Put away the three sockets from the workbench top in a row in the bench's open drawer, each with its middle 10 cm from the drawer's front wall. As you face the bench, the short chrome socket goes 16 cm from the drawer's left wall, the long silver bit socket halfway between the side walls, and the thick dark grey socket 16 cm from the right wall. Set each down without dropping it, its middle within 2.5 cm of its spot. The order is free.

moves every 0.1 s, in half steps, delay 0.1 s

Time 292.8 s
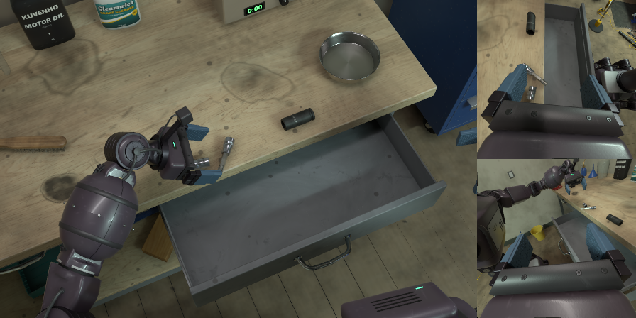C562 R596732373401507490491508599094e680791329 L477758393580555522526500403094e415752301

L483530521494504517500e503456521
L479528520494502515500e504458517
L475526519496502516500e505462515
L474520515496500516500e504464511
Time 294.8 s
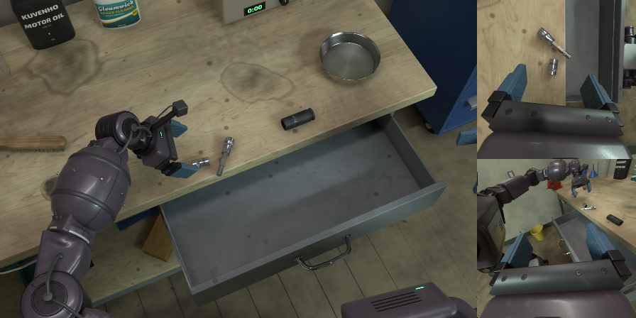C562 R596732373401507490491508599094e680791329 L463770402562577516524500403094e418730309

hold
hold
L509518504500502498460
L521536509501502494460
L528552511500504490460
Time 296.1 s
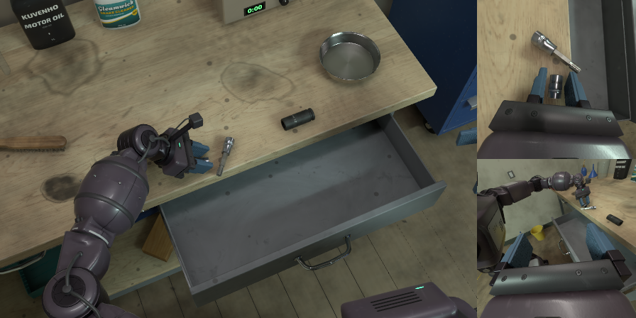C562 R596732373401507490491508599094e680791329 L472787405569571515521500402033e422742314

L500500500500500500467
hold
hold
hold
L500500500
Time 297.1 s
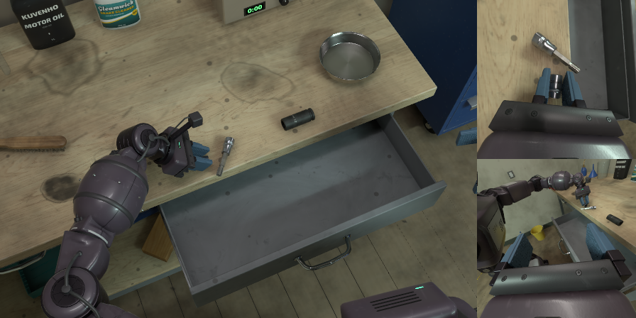C562 R596732373401507490491508599094e680791329 L472785405569571515521500402023e421742314

L509442490e493464494
L514448485
L512466484
L506484491
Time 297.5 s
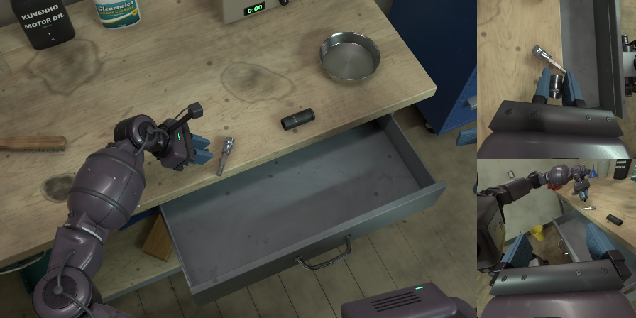C562 R596732373401507490491507599094e680791329 L473774403569571515521500402023e420735312

hold
hold
hold
hold
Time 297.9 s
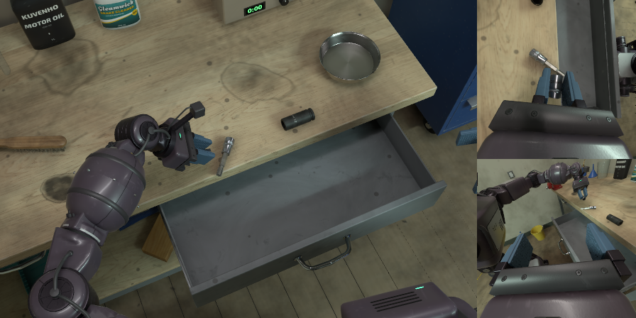C562 R596732373401507490491508599094e680791329 L474772402569571515521500402023e419734311

L517502481500498500500
L534504461500494500500
L546512443500490500500
L552520436500484500500
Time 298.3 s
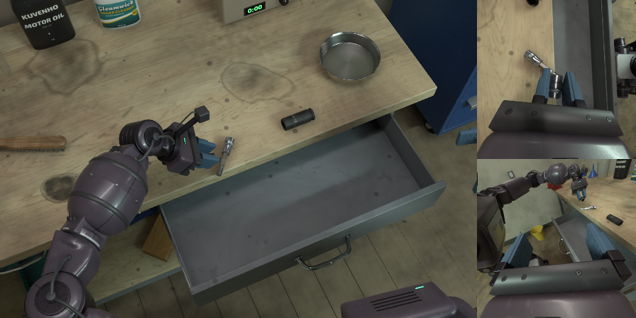C562 R596732373401507490491508599094e680791329 L477772398569571516523500403023e417734308

L551538438498482500500
L546548443500482500500e484494472
L539564454500482500500e490500481
L531576462500482500500e494510490
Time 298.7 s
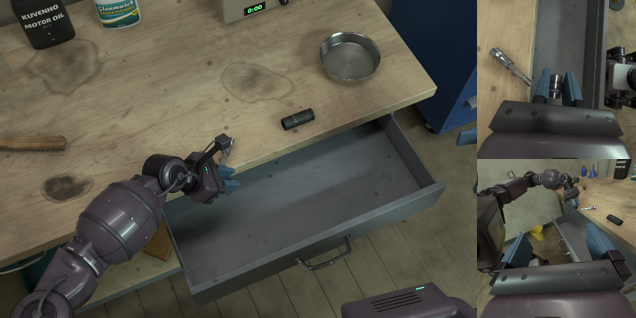C562 R596732373401507490491508599094e680791329 L488779386566571525535500406023e413732301

L523590472498480500500e500520498
L515600481500480500500e503526505
L509600490500482500500
L505602495500486500500
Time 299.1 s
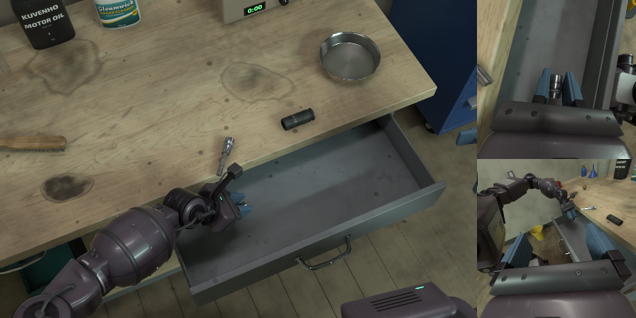C562 R596732373401507490491507599094e680791329 L493797380562571534548500412023e413736300

L500592502500492500500
L500580500
L498560500
L500546500
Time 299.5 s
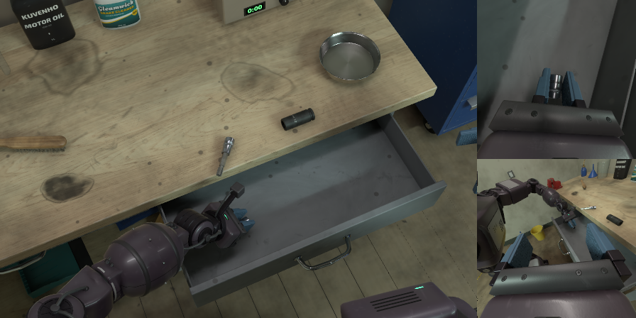C562 R596732373401507490491508599094e680791329 L494817379560571537553500415023e415746302

L500532500
L500524500500498500528e505508505
L498512500
hold
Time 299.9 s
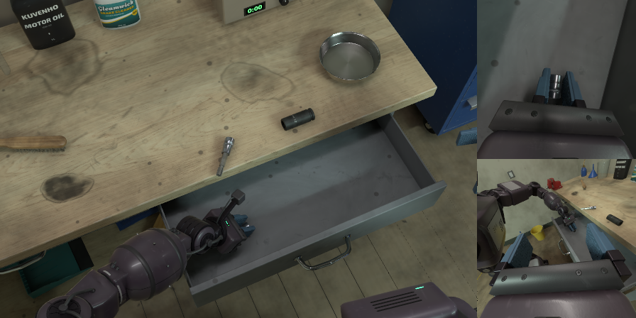C562 R596732373401507490491508599094e680791329 L494825379560571538554500416023e416750303

hold
hold
hold
hold
hold
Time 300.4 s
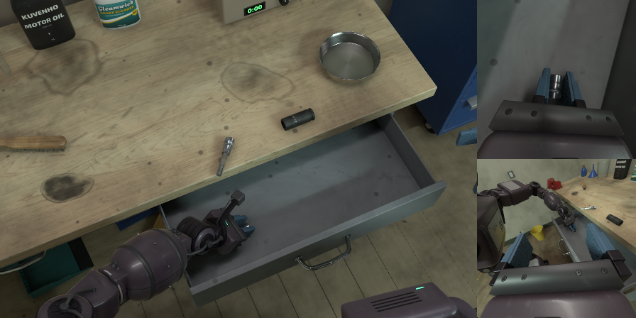C562 R596732373401507490491508599094e680791329 L494825379560571538554500416027e416750303

hold
hold
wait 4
L500498500
hold
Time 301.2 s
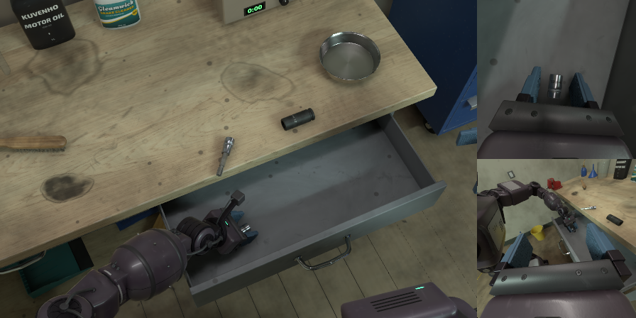C562 R596732373401507490491508599094e680791329 L494825379560571538554500416051e416750303

hold
hold
L500474500
L500444500
L500414500
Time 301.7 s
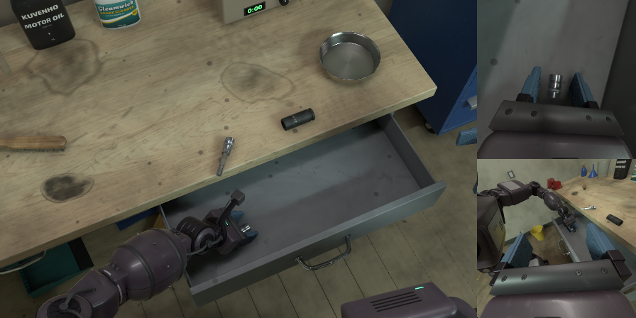C562 R596732373401507490491508599094e680791329 L494823379560571538554499416051e416749303

L500404498500496500500
L499402504500484498500e488426489
L498406508503472497500e489442485
L495412513503464497500e489472477
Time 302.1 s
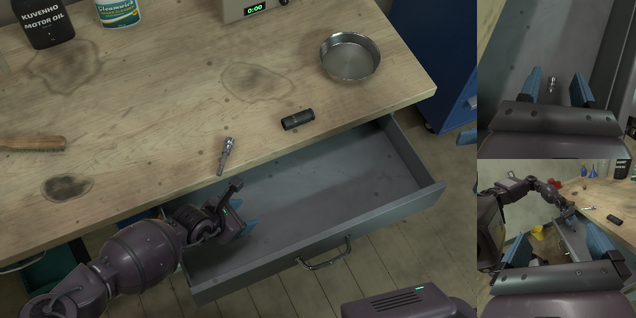C562 R596732373401507490491508599094e680791329 L493804379558570541558500419051e413737301

L492418517503460497500
L487418528503460497500
L486424536503462497500
L480434549505462497500
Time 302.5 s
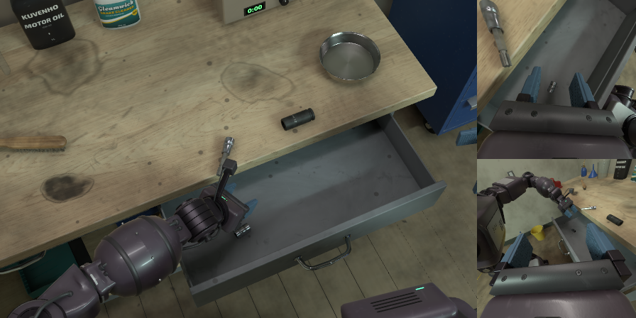C562 R596732372401507490491508599094e680791329 L492786383546568557578500437051e411732297

L476448560504462499500e511496523
L471468571504462499500e517502535
L470484577504462499500
L471502571502470499500
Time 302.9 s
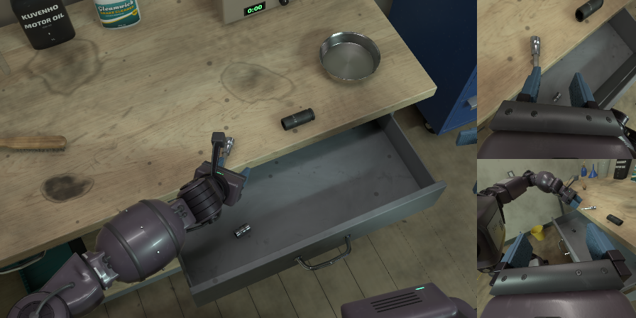C562 R596732372401507490491508599094e680791329 L487775395529566569592501461051e413731301

L475508562502480499500
L486508536
hold
hold
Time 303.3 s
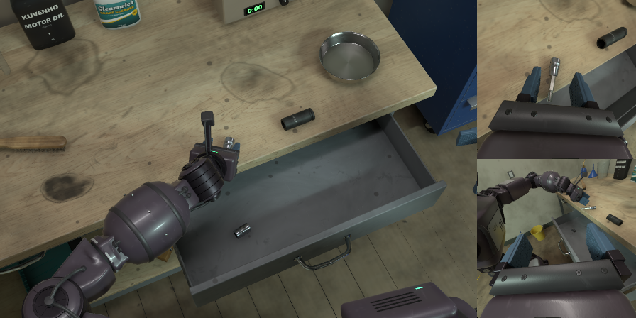C562 R596732373401507490491508599094e680791329 L482775407519565574597500476051e417735307

hold
hold
hold
L506518520
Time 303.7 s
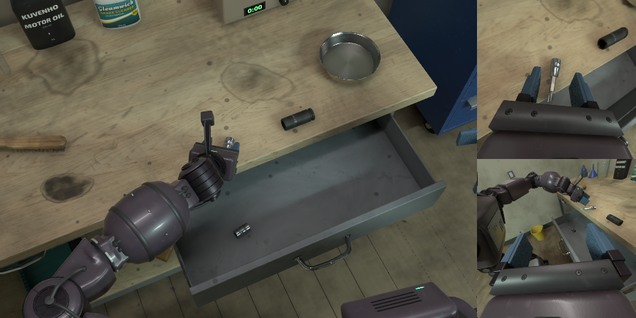C562 R596732373401507490491508599094e680791329 L482776407519564574597500475051e417735307

L510534537500502500500e520518529
L514546546e524522536
L510538543500504500482
L509528533
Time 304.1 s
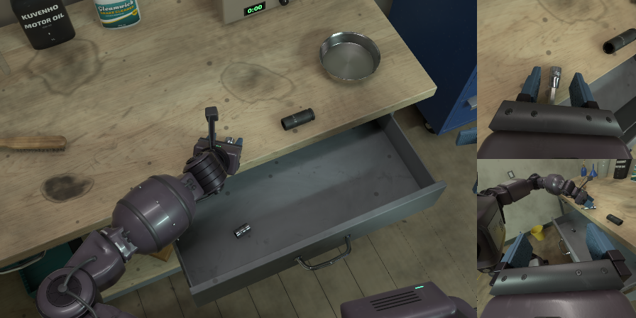C562 R596732373401507490491508599094e680791329 L484783415520565574597500474051e420739312

L505520522
L504512511
hold
hold
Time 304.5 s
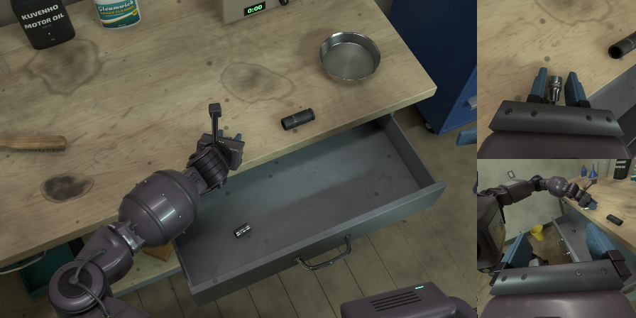C562 R596732373401507490491508599094e680791329 L485786419520565574596500473033e423742316

L500500498500500500467
hold
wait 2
L500498500
L500486500
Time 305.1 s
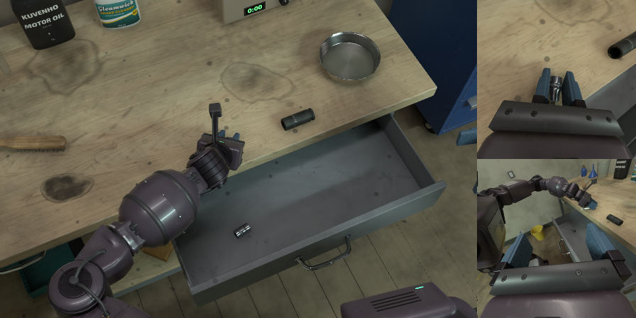C562 R596732373401507490491508599094e680791329 L485786419520565574596500473023e423741316

L500470500
L502450499
L507440496e499464498
L514442491e500464500
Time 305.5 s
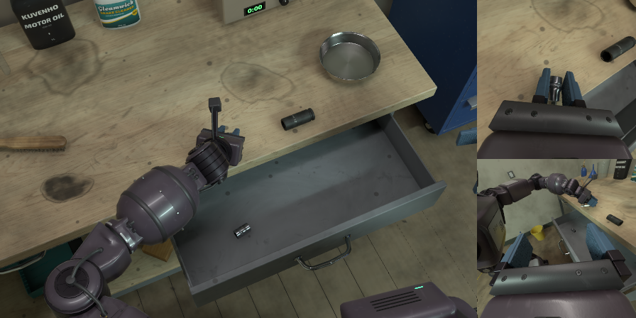C562 R596732372401507490491507599094e680791329 L485779418521564574596500473023e423739316

L519454490e500472502
L514476493e500488502
Le500496500
hold
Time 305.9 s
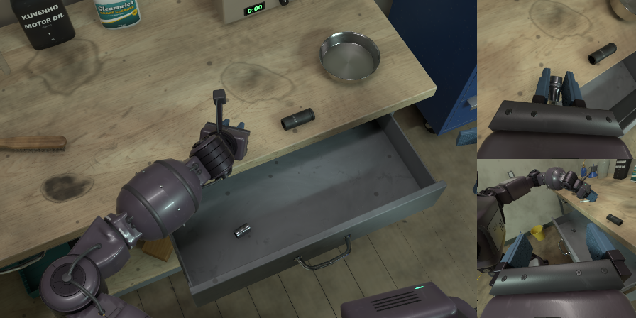C562 R596732373401507490491508599094e680791329 L488771417520565573596500473023e423733316

hold
L525500489500502500500
L552500479500508500500
L579500469500518500500
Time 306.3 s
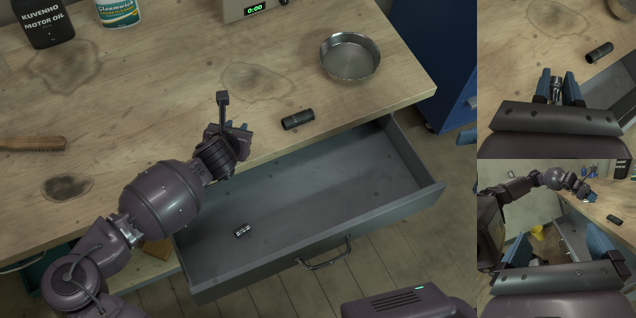C562 R596732373401507490491508599094e680791329 L492771415522565573596500472023e423733317

L593504462500528500500e516500518
L600514458500534498500e519502523
L598522459500536498500
L591536462500536500500
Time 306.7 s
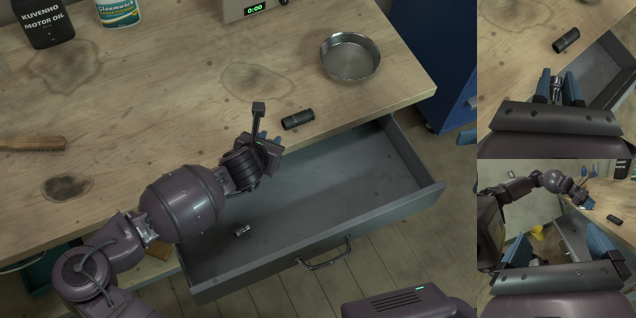C562 R596732373401507490491508599094e680791329 L511773408536564568588500453023e427734321

L582546466500534500500
L571560469500532500500e526528522
L559572475500532500500e524528520
L546582480500532500500e523528518
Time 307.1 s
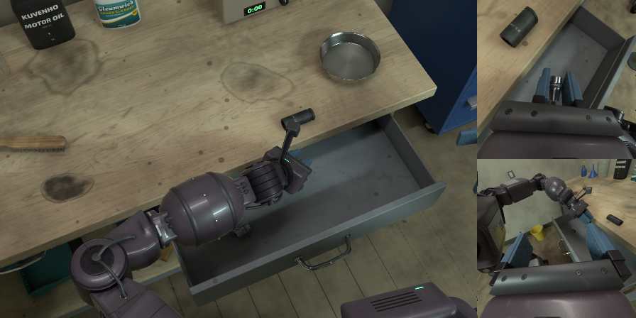C562 R596732372401507490491507599094e680791329 L527784401551564557574500433023e432740326

L535592481498532500500e523526516
L524600487498530500500e525522516
L512602493500524500500e527522517
L505598497500514500500e524532512
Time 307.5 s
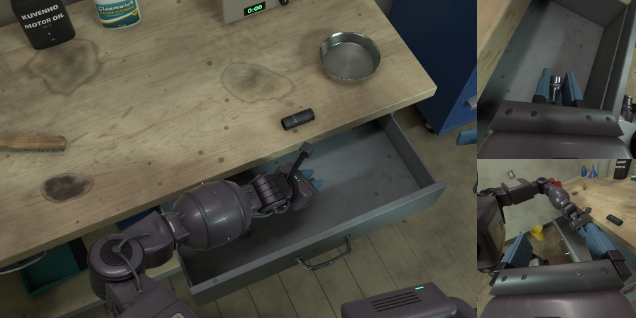C562 R596732372401507490491507599094e680791329 L534804398563564544558499418023e437745329

L500586498500506500500e519542506
L500568500e514538501
L500548500e510530500
L498532500e508520500
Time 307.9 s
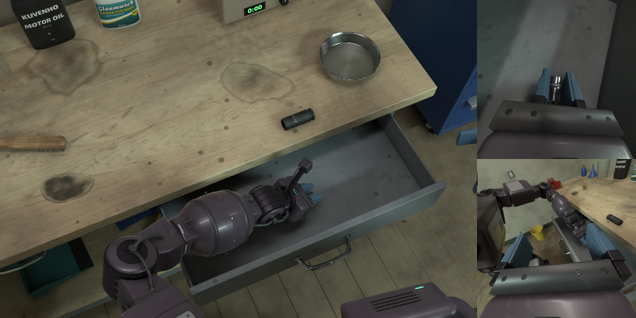C562 R596732373401507490491508599094e680791329 L535820397565564541554500416023e441753331

L499526498500500500528e506514499
Le504506501
L500504500
hold
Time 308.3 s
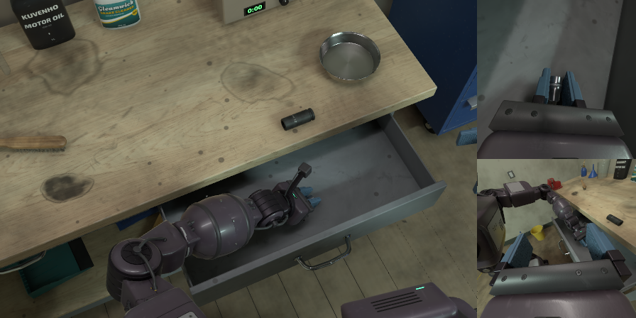C562 R596732372401507490491507599094e680791329 L535824397565564541554500416027e442756331

hold
hold
hold
hold
L500472500
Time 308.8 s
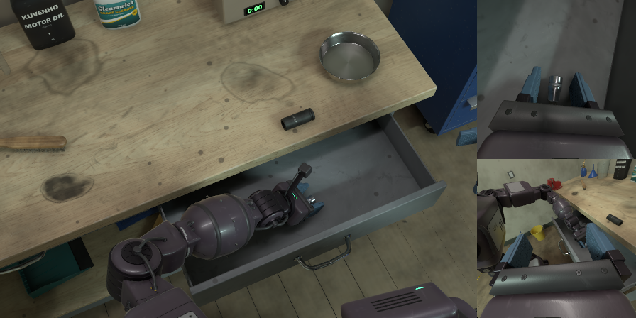C562 R596732372401507490491508599094e680791329 L535825397565564541554500416051e443756331

L500442500
L500412502e484446500
L500402498e483430502
L500390502500504500500e485418503
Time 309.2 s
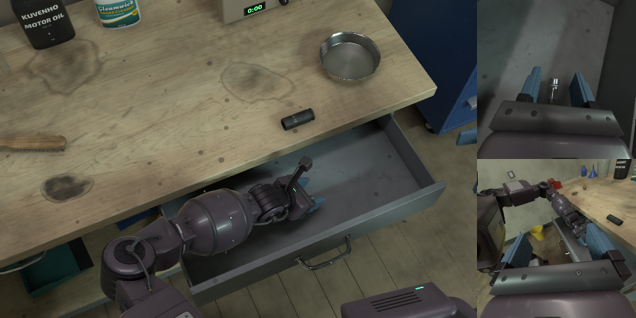C562 R596732372401507490491507599094e680791329 L535814397565564541554500416051e440750331

L499388506500508500507
L494390517500510500500
L488400526500510502500
L480416541500510500500
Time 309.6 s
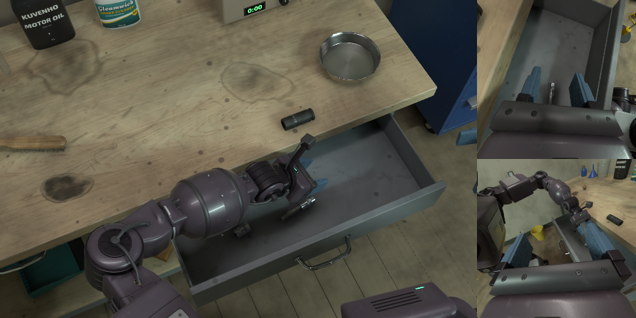C562 R596732372401507490491508599094e680791329 L534791399566564539550500414051e437734331

L476430552500508500500
L471450563500508500500
L466462574500508500500
L460482585500508500500
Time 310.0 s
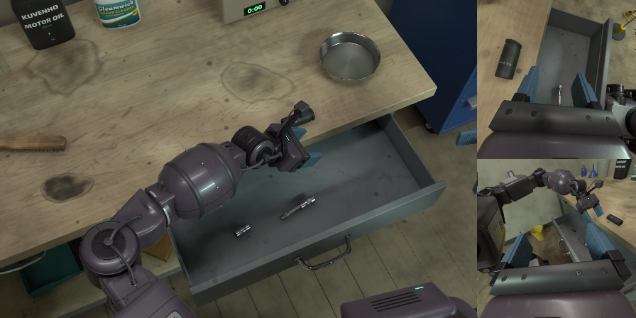C562 R596732373401507490491508599094e680791329 L529776409568564534545500411058e438733331

L457494589500508500500
L463504580502506500500
L471508561502504500500
L484508535
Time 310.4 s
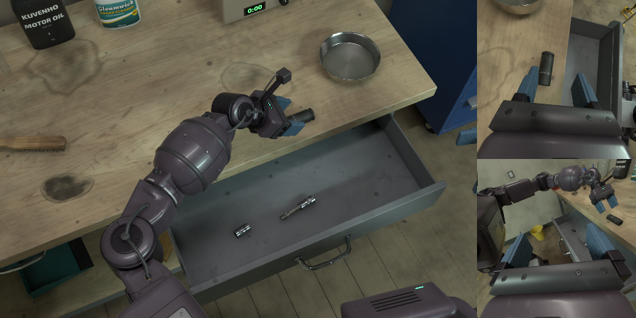C562 R596732373401507490491508599094e680791329 L521774426570564530539500408058e446740336

hold
hold
hold
L517518508
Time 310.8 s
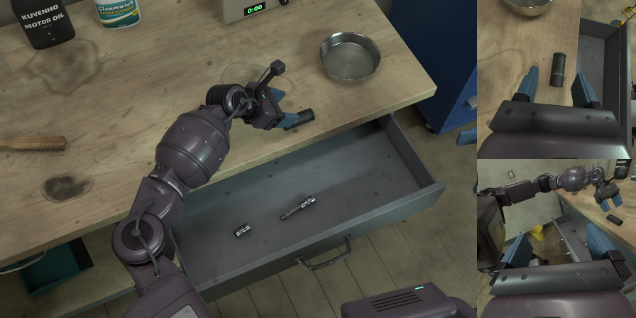C562 R596732372401507490491507599094e680791329 L518775431571564530539500408058e449741338

L532536514
L542546514
L536540514500500500482
L526530510
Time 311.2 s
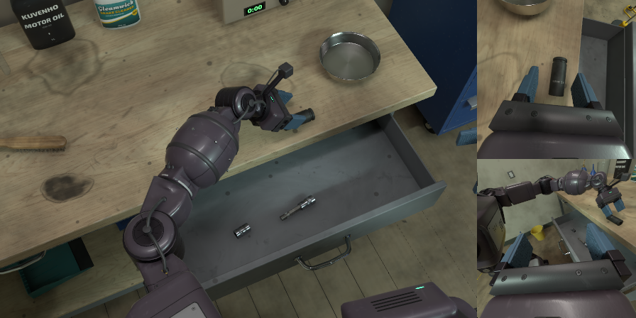C562 R596732373401507490491508599094e680791329 L524781433571564530539500408058e454745341

L519522506
L509512504
hold
hold
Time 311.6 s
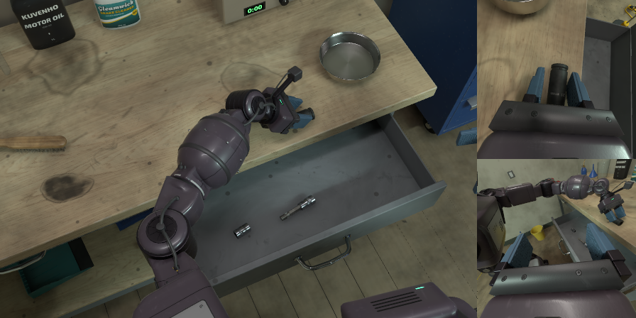C562 R596732372401507490491508599094e680791329 L528786434571564530539500408040e459748342

L500498500500498500460
hold
L500500500500500500500
hold
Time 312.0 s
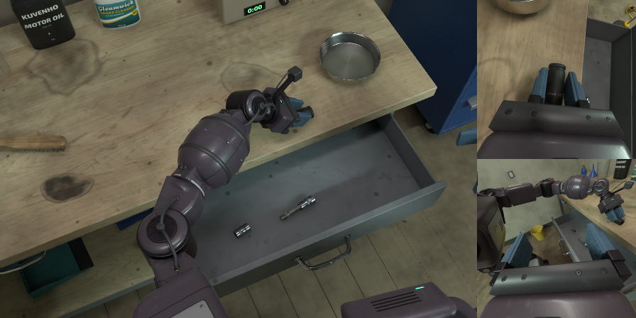C562 R596732373401507490491508599094e680791329 L528786435570564530539500408031e459747342

L500498500
L500484500
L500468500
L503448497
L508440492
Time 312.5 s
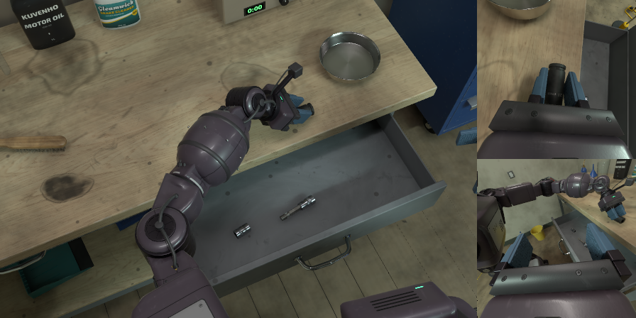C562 R596732373401507490491508599094e680791329 L528782435570565530539500408030e458746343

L512442491
L515456487
L511474490
hold
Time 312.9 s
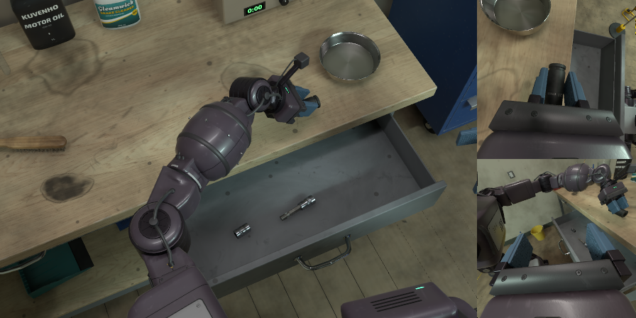C562 R596732373401507490491508599094e680791329 L531771432570564530539500408030e456739342

hold
hold
L523498483e496488499
L547500464
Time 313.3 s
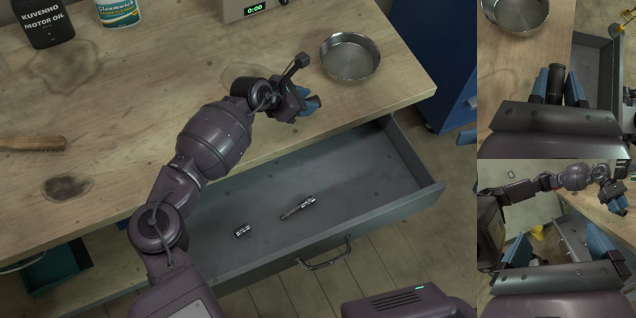C562 R596732373401507490491508599094e680791329 L531771432570564530539500408030e456739342

L568508446
L576518438
L577530436
L574540439
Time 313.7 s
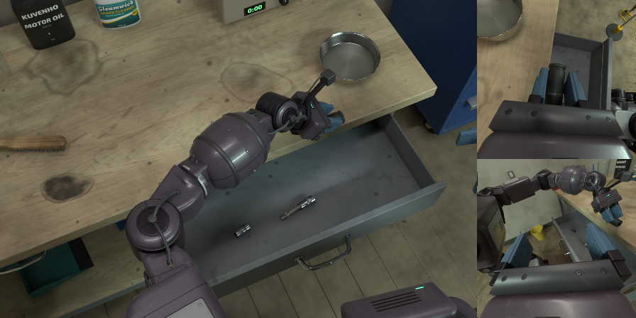C562 R596732373401507490491508599094e680791329 L546773421570564530539500408030e455736342

L566554447500502500500
L555568457
L541582466
L531592474e523536507
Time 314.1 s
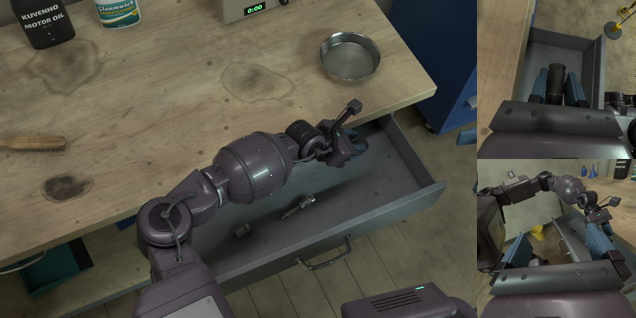C562 R596732373401507490491508599094e680791329 L559786411571564530539500408030e459737344

L521602482e524550503
L512606491e523564499
L503602497e518570494
L500592500e516566491
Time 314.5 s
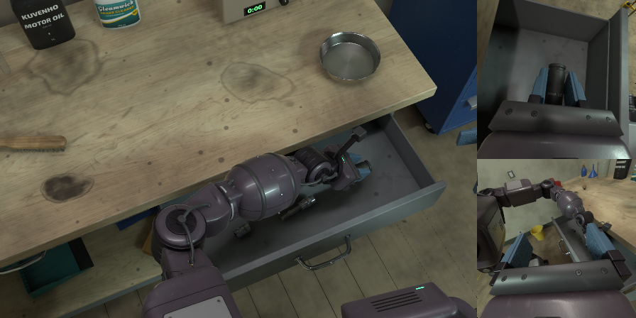C562 R596732373401507490491508599094e680791329 L563807407571564529538500408030e464747344

L500572500e514554491
L500552500e512542493
L500534500e508528494
L498526500500500500528e505520495
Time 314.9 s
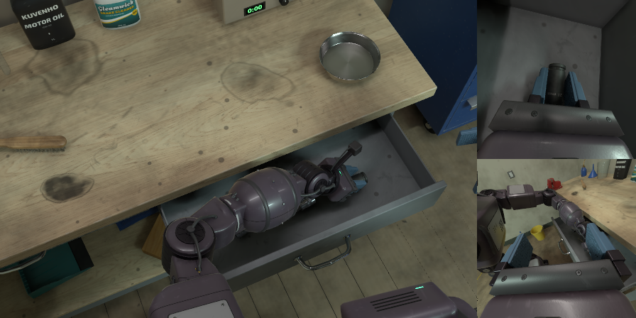C562 R596732373401507490491507599094e680791329 L563822407570565530538500408030e467759343

L500512500
hold
hold
hold
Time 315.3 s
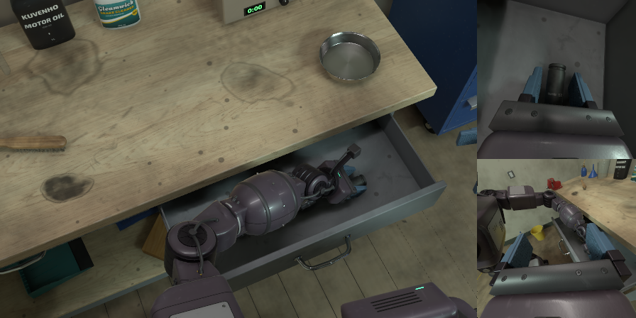C562 R596732372401507490491508599094e680791329 L563824407571564530538500408055e468762342

hold
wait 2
L498476500
L498448500
L500418500
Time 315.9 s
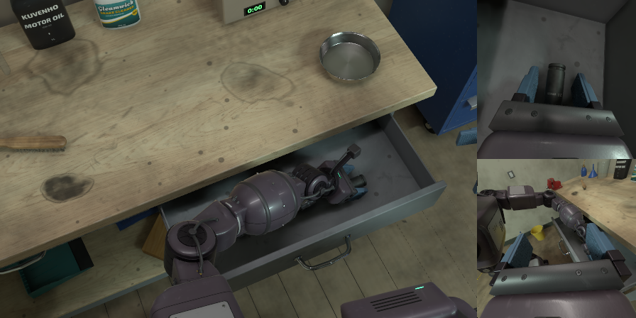C562 R596732373401507490491508599094e680791329 L563823407571564529538500408058e467761342

L500406498
L500394500
L500392500500500500536
L500390500
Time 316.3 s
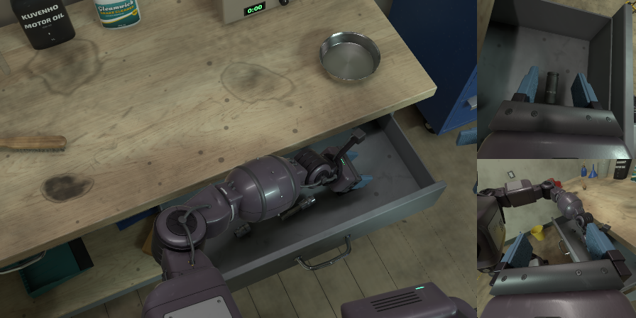C562 R596732373401507490491508599094e680791329 L563804407571564530538501408058e463747344

L500390498e487426501
L497392495e486426497
L497394487e483430492
L490402473e475434486
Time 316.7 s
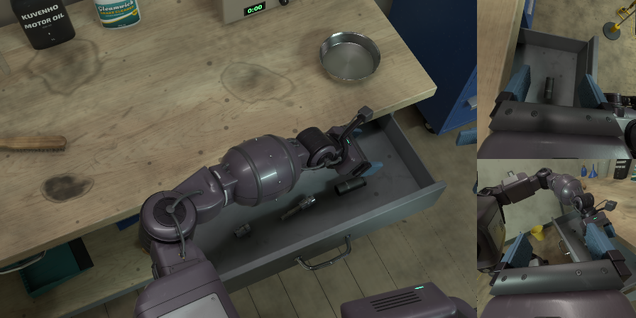C562 R596732373401507490491508599094e680791329 L562781407570564530539501408090e460731344

L484414461e468436480
L483436459e468448478
L486458464e474462480
L490480479
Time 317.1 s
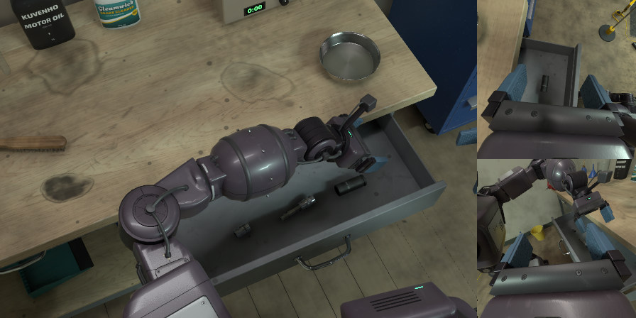C562 R596732373401507490491508599094e680791329 L560762400571564530539501408094e454718341

L497494493
L500502500
hold
hold
